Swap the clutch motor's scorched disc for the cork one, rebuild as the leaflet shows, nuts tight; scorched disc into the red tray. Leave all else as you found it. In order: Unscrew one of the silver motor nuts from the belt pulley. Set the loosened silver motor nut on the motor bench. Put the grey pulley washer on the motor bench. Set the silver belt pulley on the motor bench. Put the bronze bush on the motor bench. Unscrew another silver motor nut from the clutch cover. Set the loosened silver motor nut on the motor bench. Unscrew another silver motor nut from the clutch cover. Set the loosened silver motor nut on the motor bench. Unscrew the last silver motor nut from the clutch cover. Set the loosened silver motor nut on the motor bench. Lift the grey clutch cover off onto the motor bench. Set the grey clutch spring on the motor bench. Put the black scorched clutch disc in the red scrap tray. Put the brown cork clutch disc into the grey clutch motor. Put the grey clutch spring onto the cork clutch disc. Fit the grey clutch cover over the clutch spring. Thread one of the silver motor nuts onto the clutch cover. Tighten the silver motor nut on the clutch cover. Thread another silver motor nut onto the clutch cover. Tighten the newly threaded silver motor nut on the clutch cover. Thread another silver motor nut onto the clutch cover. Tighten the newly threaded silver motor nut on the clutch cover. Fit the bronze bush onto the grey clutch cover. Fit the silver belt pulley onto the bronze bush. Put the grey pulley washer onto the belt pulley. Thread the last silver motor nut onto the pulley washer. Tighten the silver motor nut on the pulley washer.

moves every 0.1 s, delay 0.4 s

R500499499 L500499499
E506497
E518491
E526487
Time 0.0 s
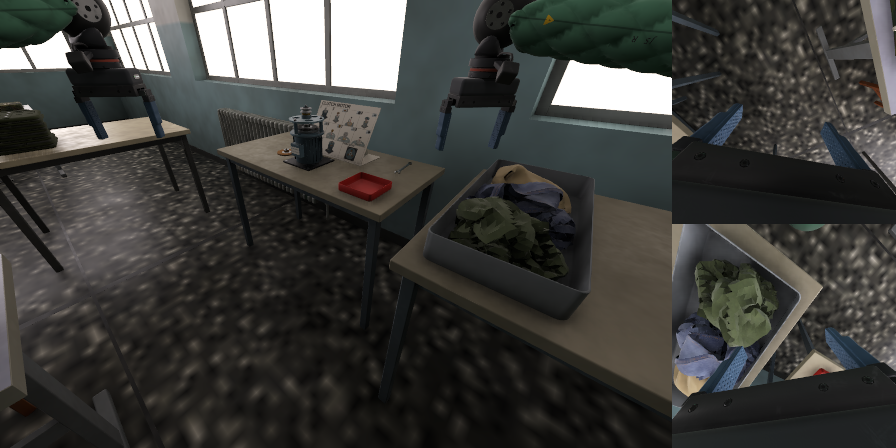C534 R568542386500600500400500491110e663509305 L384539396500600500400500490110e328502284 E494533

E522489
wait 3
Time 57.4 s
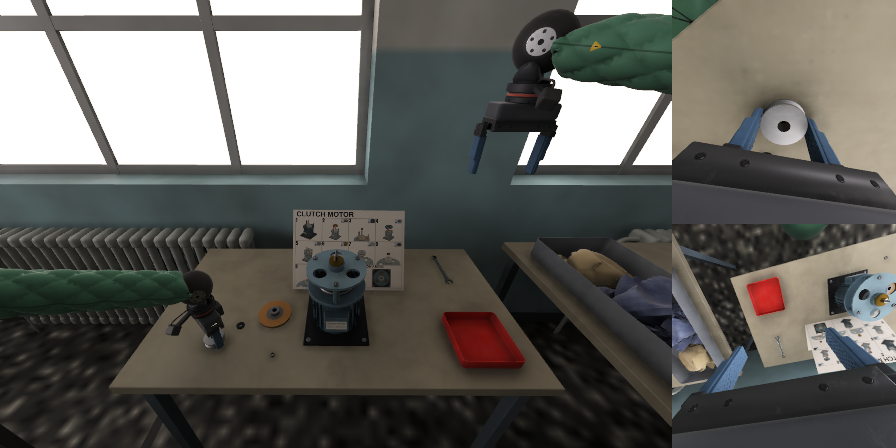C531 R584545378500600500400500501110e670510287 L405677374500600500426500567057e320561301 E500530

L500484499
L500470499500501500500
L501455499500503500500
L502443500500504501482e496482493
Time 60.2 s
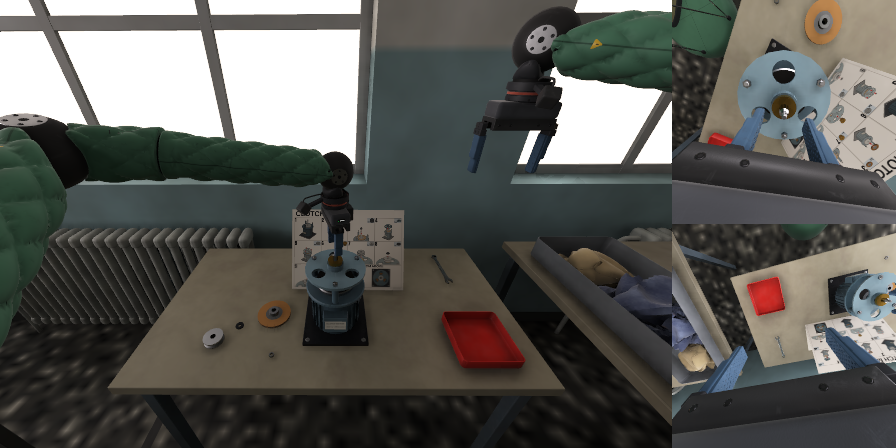C531 R583545377500600500400500501110e669510286 L497606392500600500473500596054e379527349 E500530

L500500498501500500460
L498499498500500500460
L498499499500500500490
L498499499500500500490
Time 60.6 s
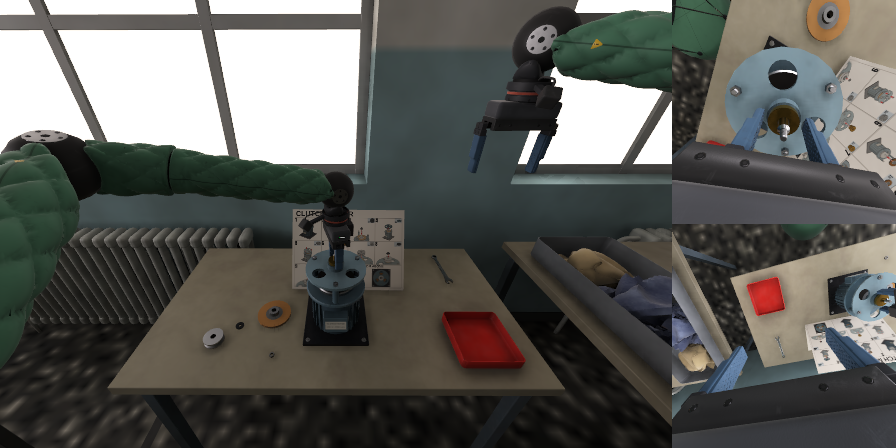C531 R583545377500600500400500501110e669510286 L498616392500600500474500597054e381533351 E500530

L499499499500500500490
hold
hold
hold
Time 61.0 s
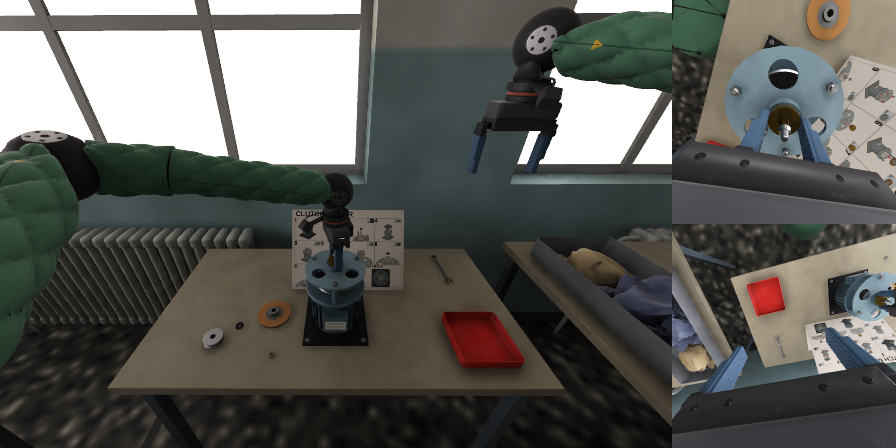C531 R583545377500600500400500501110e669510286 L497617392500600500475500597042e381533351 E500530

hold
L499486499
L499473499
L499464499e503486498
L498461498e503484497
L495460499500499500500e500486496
L489466500500497500500e496490495
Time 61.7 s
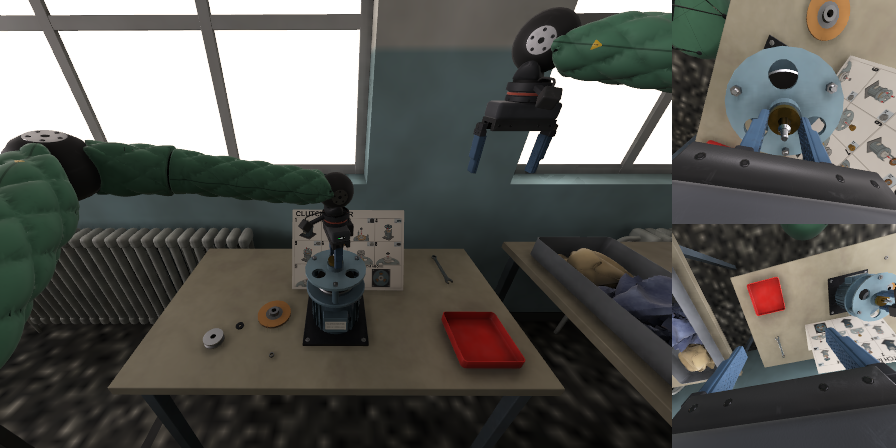C531 R583545377500600500400500501110e669510286 L498616392500600500475500597041e381532351 E500530

L477478502500496500500e487495492
L465491504500495500500e478501489
L458501504500494500500e474508488
L458505503500494500500e475510488
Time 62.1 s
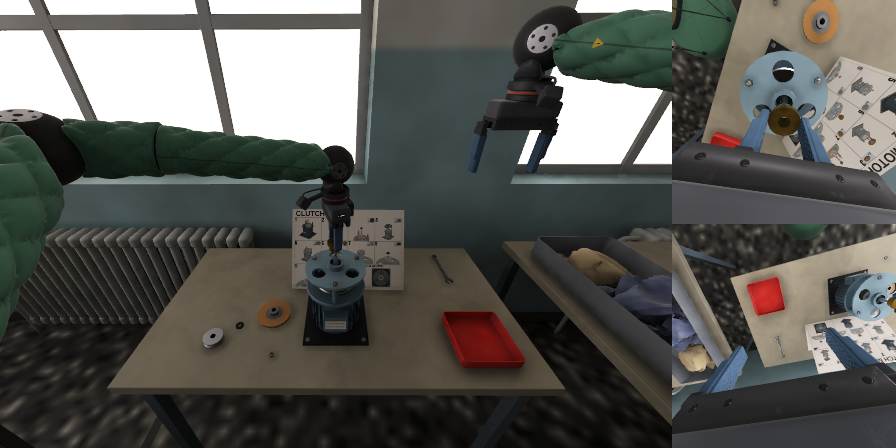C531 R583544377500600500400500501110e669510286 L497601392500600500474500597042e379524348 E500530

L458507503500494500500e476511488
L460508504500494500500e477510488
L460509504500494500500e477511487
L460510503500494500500e477512486
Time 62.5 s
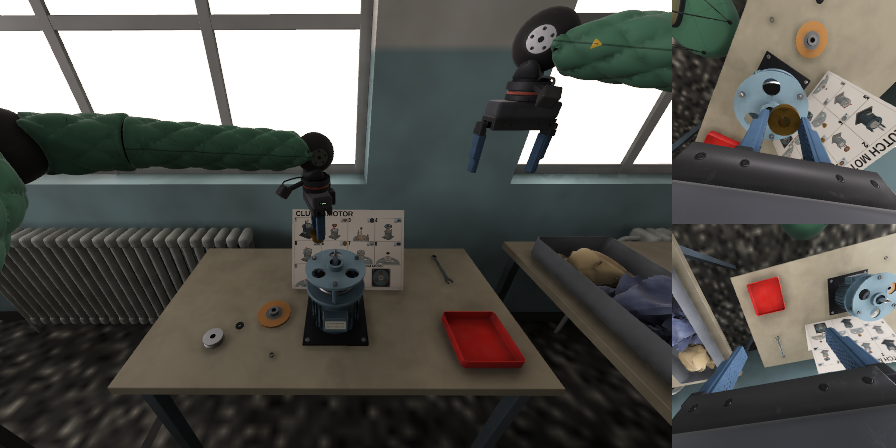C531 R583545377500600500400500501110e669510286 L484594394500600500467500594041e369523342 E500530

L460512503500495500500e480512487
L460513504500495500500
L461515504500494500500
L462517503500494501500
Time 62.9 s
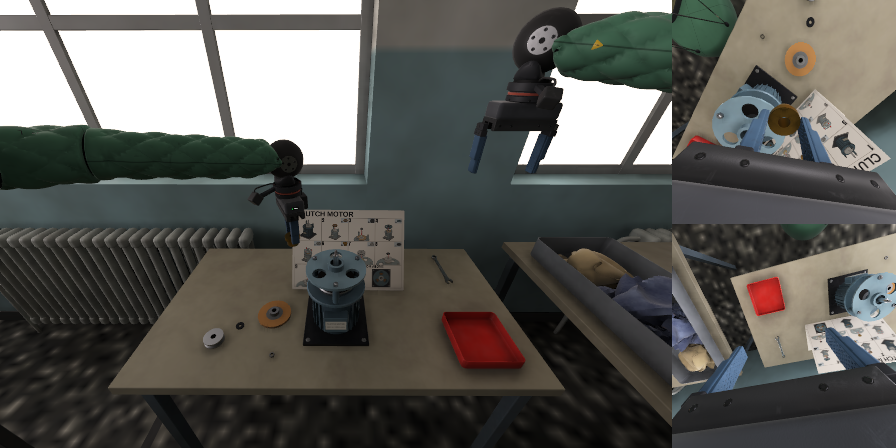C531 R584545377500600500400500501110e670510286 L466599397500600500458500591041e356527335 E500530

L463519503500494501500e486513490
L465521503500494500500e487512490
L466524503501494500500e488514491
L468527502500494500500e490516493
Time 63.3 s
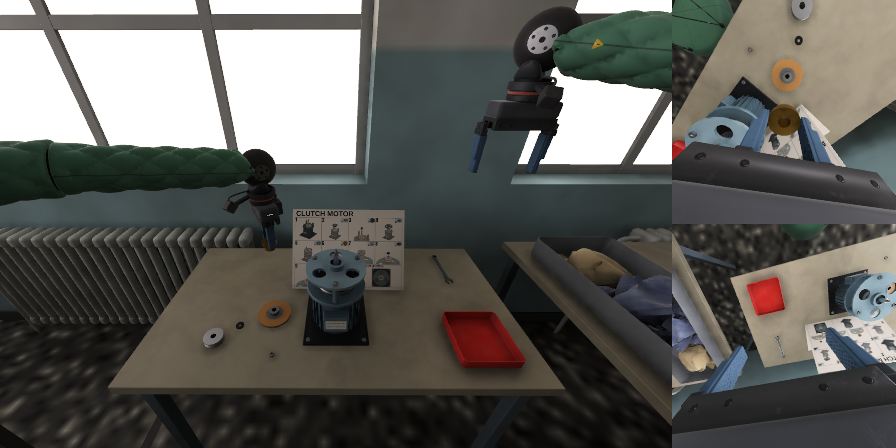C531 R584544377500600500400500501110e670510286 L449605399501600500451501587041e345531327 E500530

L472529502500494500500e493517496
L474530503500494500500e495518498
L477533502500494500500e496517499
L480534501501494500500e498515500
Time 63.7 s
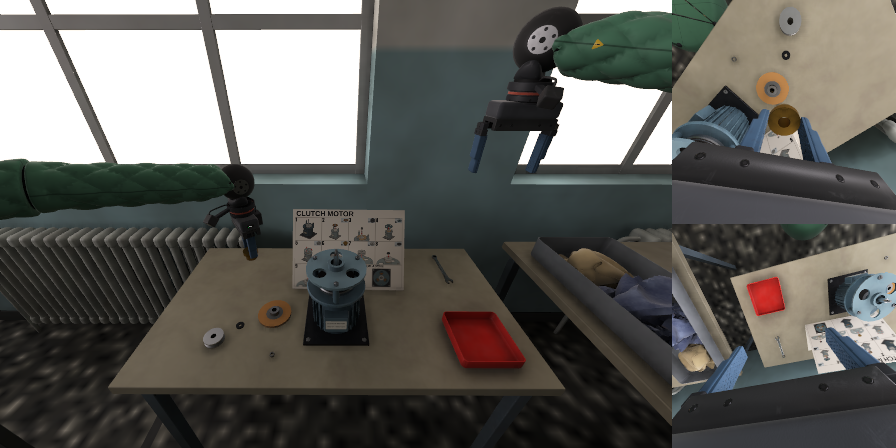C531 R584545377500600500400500501110e670510286 L436614401500600500444500583041e338537321 E500530

L484536500501494500500
L487537501500495500500
L490539501500495500500
L493539500501494500500e507516510
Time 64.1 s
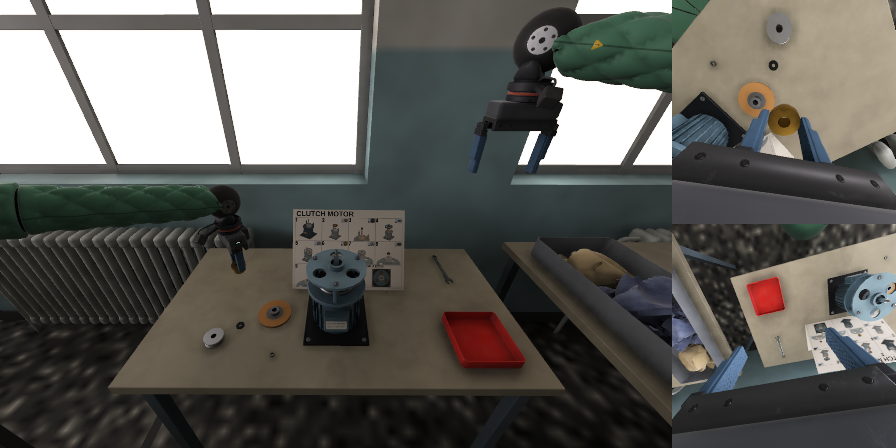C531 R584545377500600500400500501110e670510286 L422630402500600499435501576041e333544317 E500530

L496539499500494500500
L498538499500495500500
L499538499500496500500
L499532499e510515512
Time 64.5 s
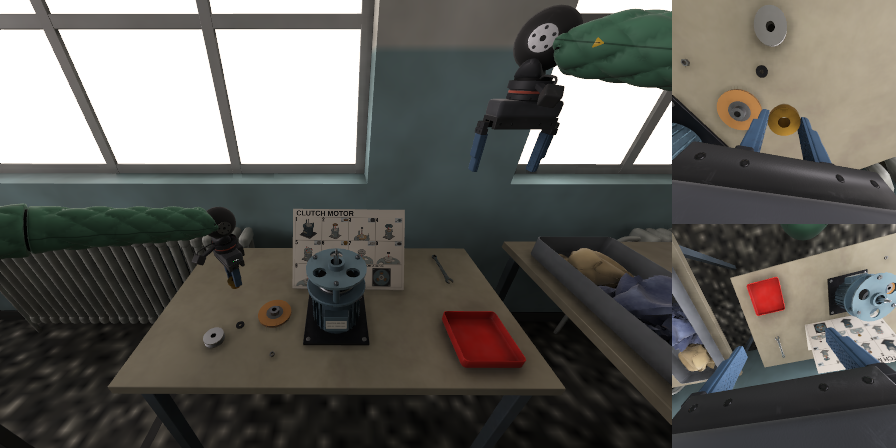C531 R584544377500600500400500501110e670510286 L416647403500600500429500571041e332550317 E500530

L500521498
L500512499501500500500
hold
hold
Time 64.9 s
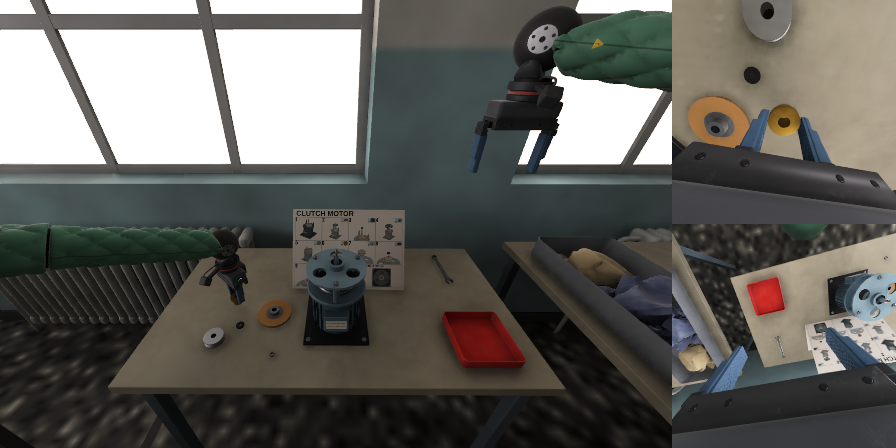C531 R584544377500600500400500501110e670510286 L415665403500600499424501565041e335558320 E500530

hold
hold
L500500499500500500513
hold
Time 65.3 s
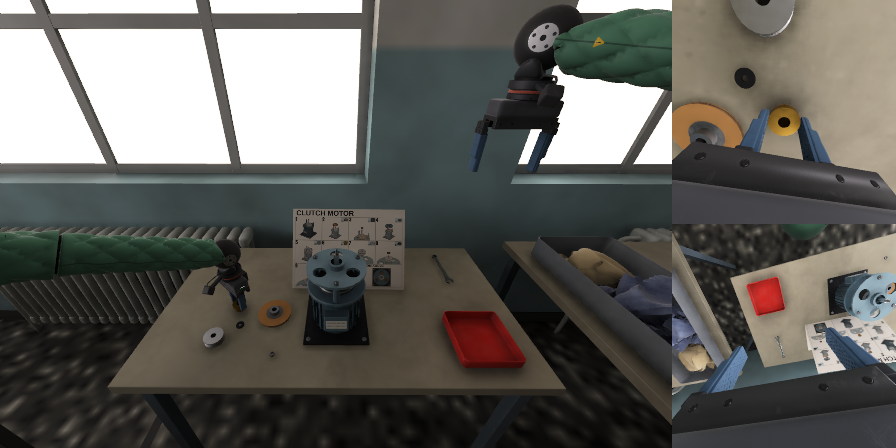C531 R584544377500600500400500501110e670510286 L415672403500600500424500565042e336560321 E500530

hold
hold
L500496499
L500484499
L500469499500502500500
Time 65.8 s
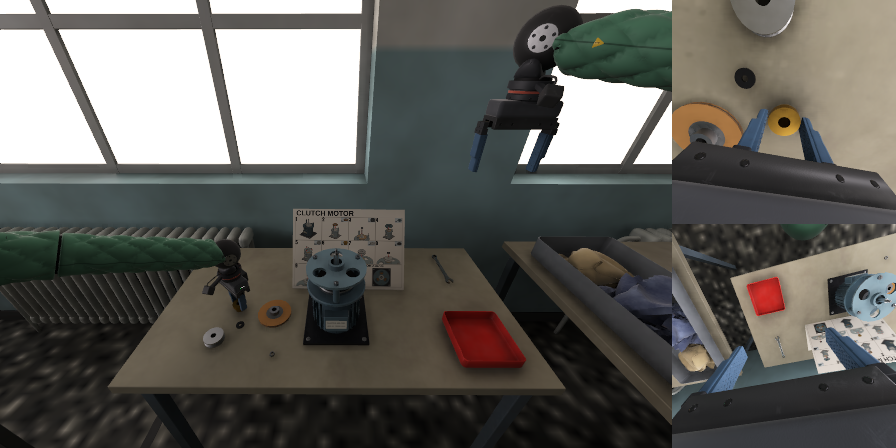C531 R584544377500600500400500501110e670510286 L415672403500600500424500564045e336560321 E500530

L501452498500511500500e497482496
L504440498500520500471e498477497
L509435499500527500500e502477501
L517437500500531500500e507477506
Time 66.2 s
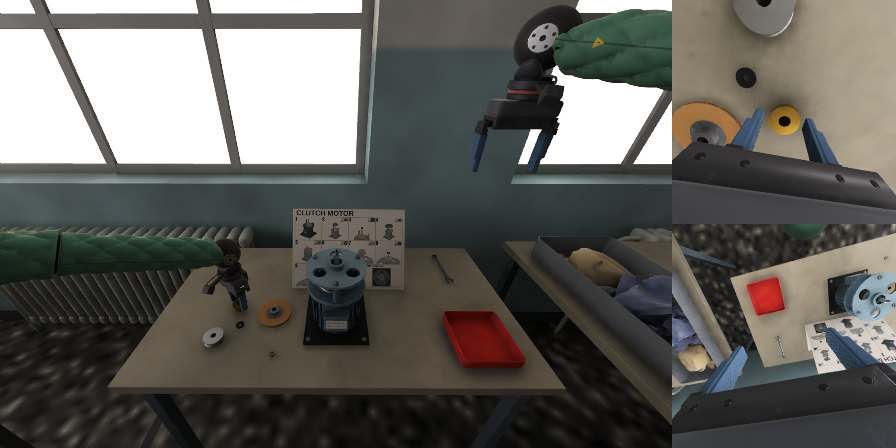C531 R584544377500600500400500501110e670510286 L415671403500600500424500565055e335559321 E500530

L527441499500533501500e513479512
L535444499500533501500e518480517
L542451499499531500500e523481522
L549455499499532500500e529482527
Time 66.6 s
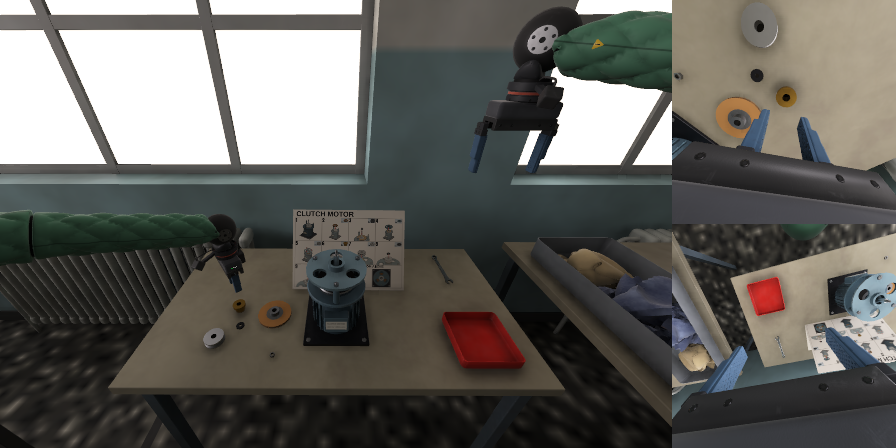C531 R584545377500600500400500501110e670510286 L417647403501600500444500583029e333551317 E500530

L553462498500532500500e532485529
L557468498500532500500e537488532
L560475498500532500500e540491533
L562479498500533500500e544494534
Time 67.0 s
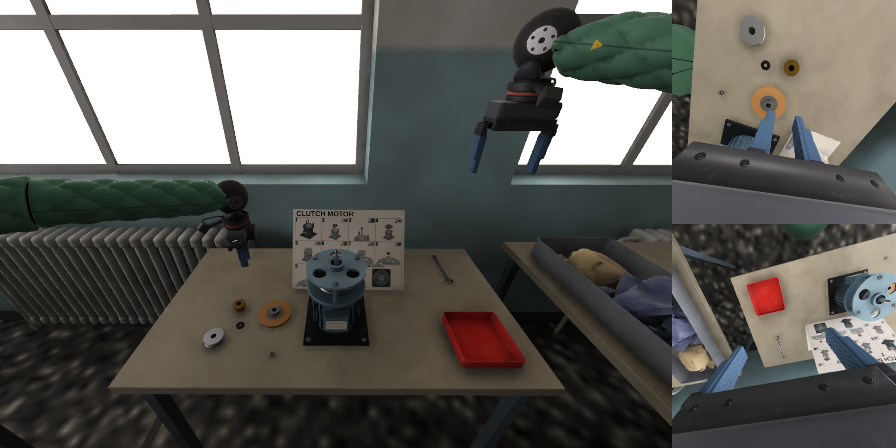C531 R584545377500600500400500501110e670510286 L432623403500600500490500600026e338540322 E500530

L562482498500532500500e546496533
L563485499500532499500e548499532
L561487499500531499500e550500530
L561488498500531500500e553500529
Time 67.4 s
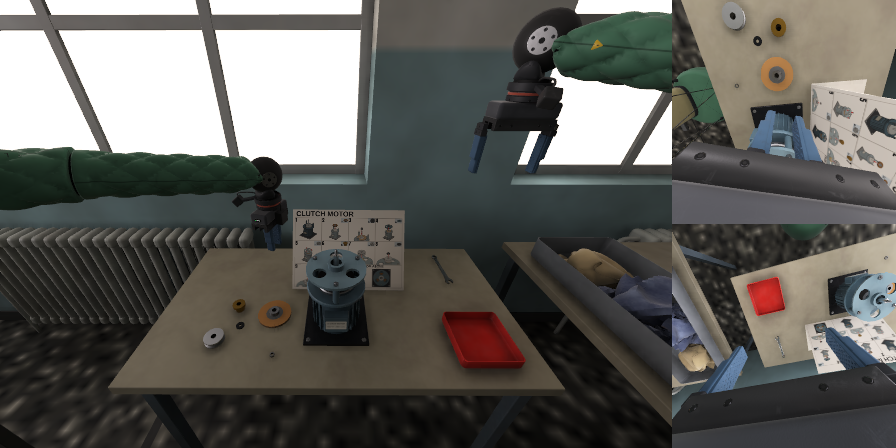C531 R584545377500600500400500501110e670510286 L457609403500600500539500592026e352533334 E500530

L562488497500532500500e555502527
L561493498500533499500e555506525
L547506499500532499500e544514520
L530519499501529499500e530520515
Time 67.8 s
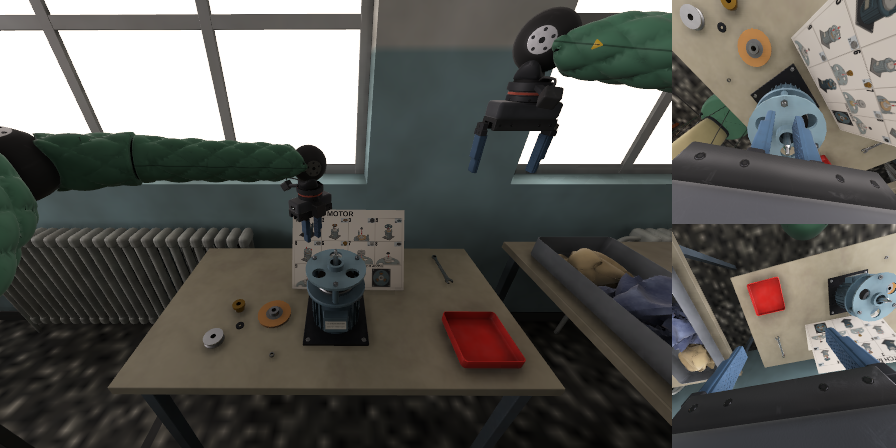C531 R584545377500600500400500501110e669510286 L484602402500600500578501562026e372530346 E500530

L513530499501519499500e516524510
L502536498500508499500e510526508
L498533499e507523506
L499527499501500500500e507519505
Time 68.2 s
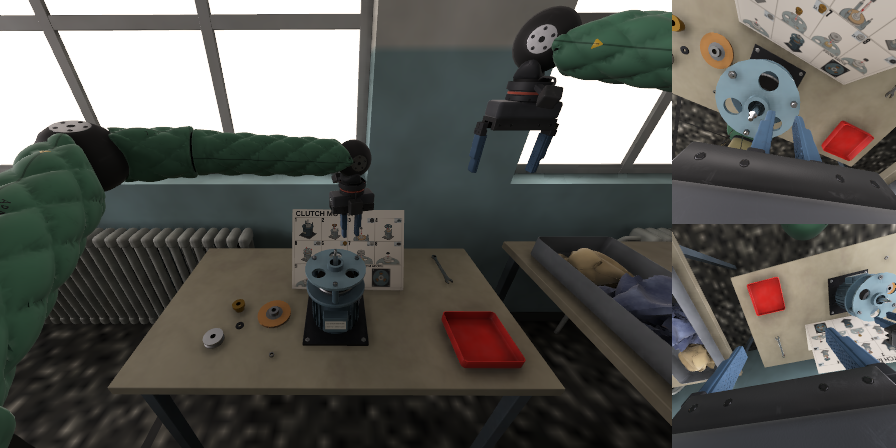C531 R583545377500600500400500501110e669510286 L510601402499600499599501517026e392531356 E500530

L500516498e507514504
L499507498500500500474e506509503
hold
hold
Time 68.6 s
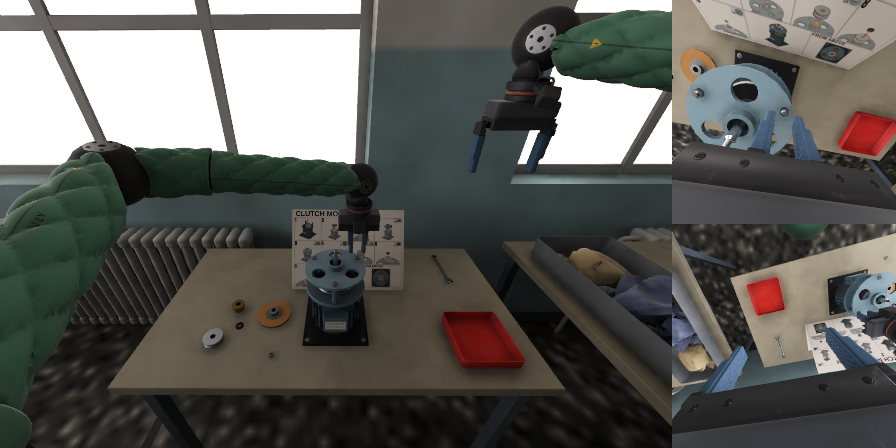C531 R583545377500600500400500501110e669510286 L513616402500600499600500500026e396539358 E500530

hold
hold
hold
hold
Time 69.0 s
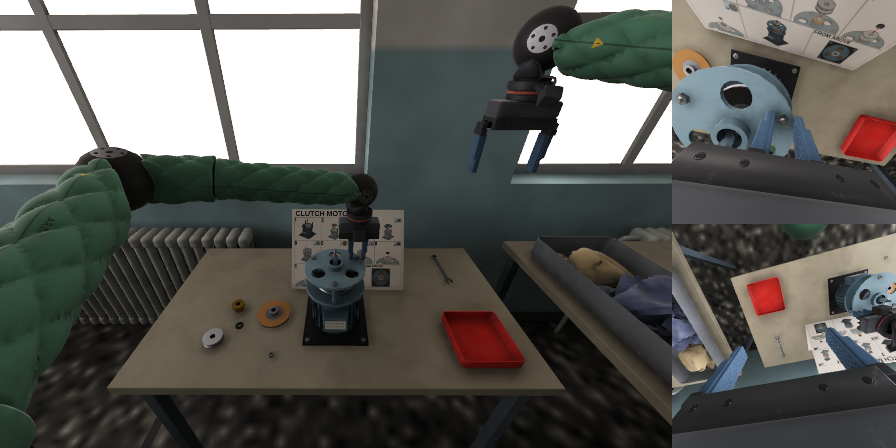C531 R583545377500600500400500501110e669510286 L513620401500600499600500499026e396541359 E500530

hold
L499498499500477500500
L499498499501454500500e506500502
L499498499501447500500e508496502
L499498499500446500500
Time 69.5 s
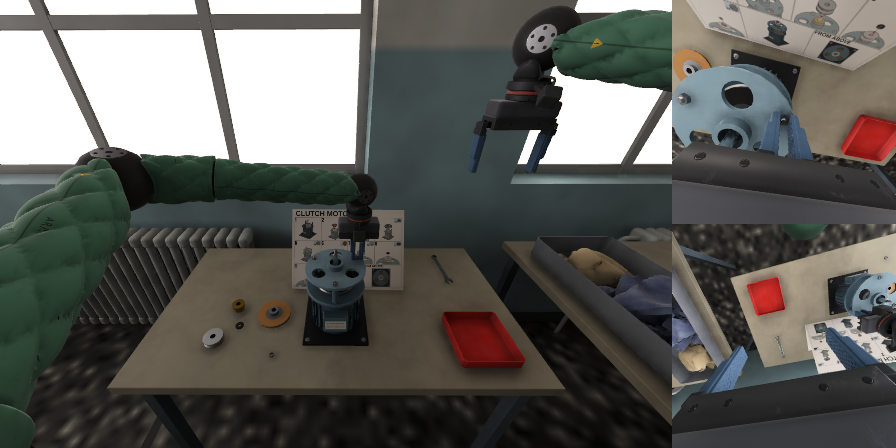C531 R583545377500600500400500501110e669510286 L513620401500600499600500500012e396541359 E500530

L499498499500446500500e508498502
L499498499500446500500
L499498499500446500500e506496501
L499498499500446500500
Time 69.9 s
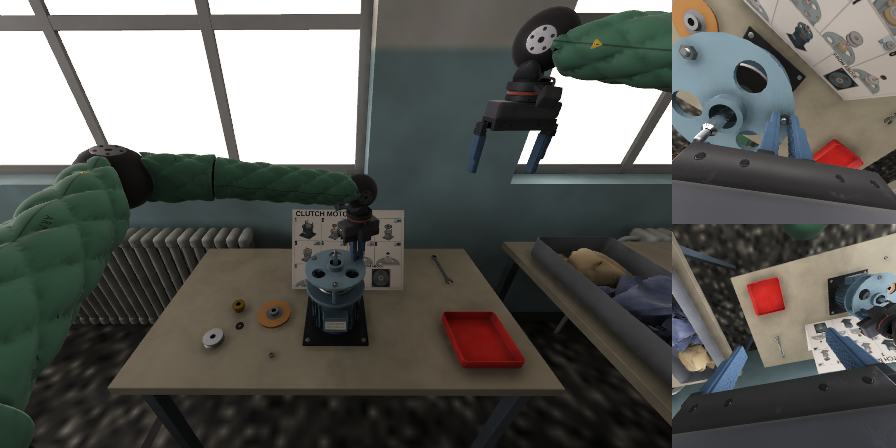C531 R583545377500600500400500501110e669510286 L513621401500600500586500552012e397540358 E500530

L499498499500447500500e509496502
L499498499500447500500
L499498499500447500500e509496502
L499498499500447500500
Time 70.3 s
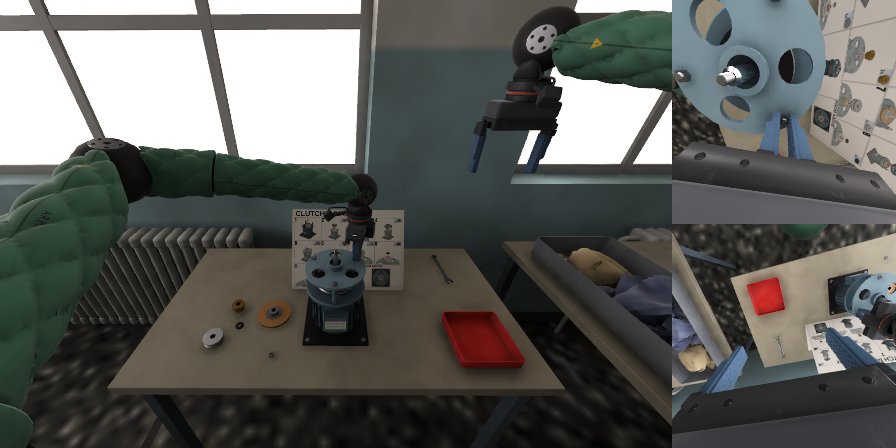C531 R583545377500600500400500501110e669510286 L513620401500600500519500598012e397536358 E500530

L499498499501446500500e508494501
L499498499501447500500
L499498499500446500500e509493501
L499498499500446500500
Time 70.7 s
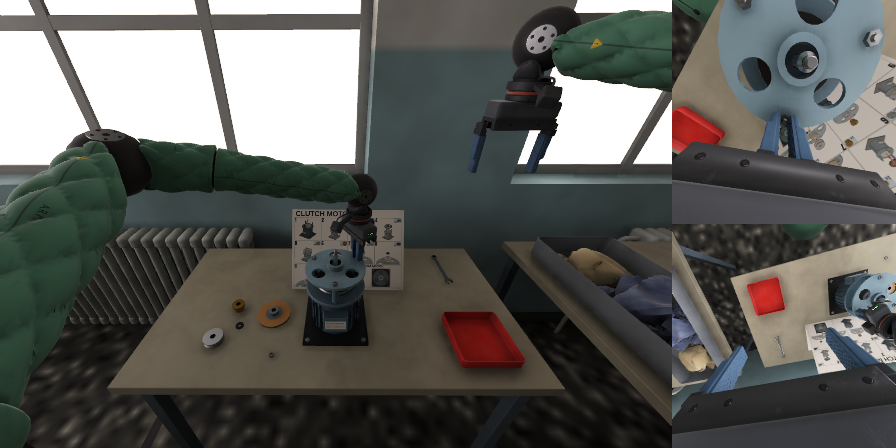C531 R583545377500600500400500501110e669510286 L513620402500600500450500587012e398533358 E500530

L499498499500446500500e510493501
L499498499500446500500
L499498499501447500500e510494501
L499498499501447500500e511491500
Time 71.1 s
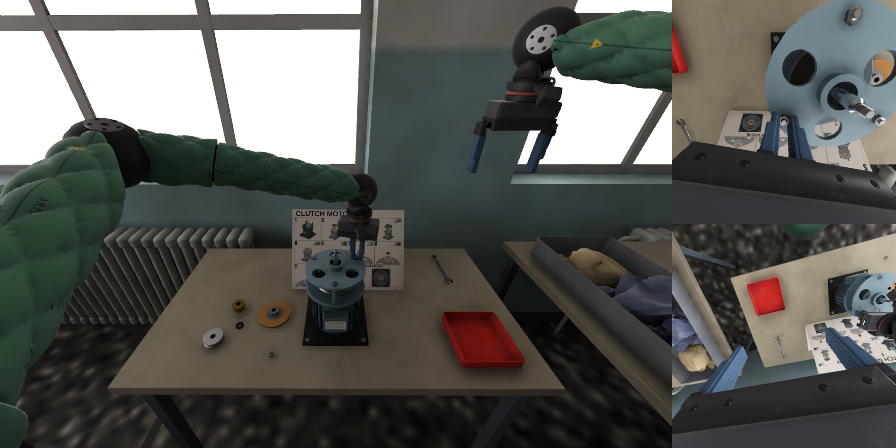C531 R583545377500600500400500501110e669510286 L513620402500600500401500513012e400528357 E500530

L500498499500446500500
L500498499500449500500e512493501
L500498499501469500500
L499498499501489500500
